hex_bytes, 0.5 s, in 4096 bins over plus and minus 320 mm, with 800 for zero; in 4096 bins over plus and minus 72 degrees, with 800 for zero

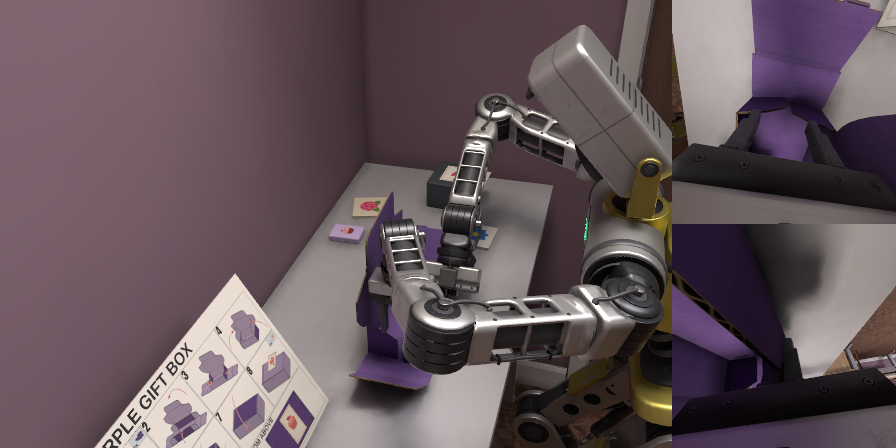R 147 923 1013, -21 81 -55, 94 1 -34, 3. L 64 880 963, 2 100 -1, -93 2 36, 63. Base. Camera 960, -4 55 83, 100 7 0

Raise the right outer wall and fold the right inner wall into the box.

7FC8037FE80080180096C8008008008008008006B8800800800
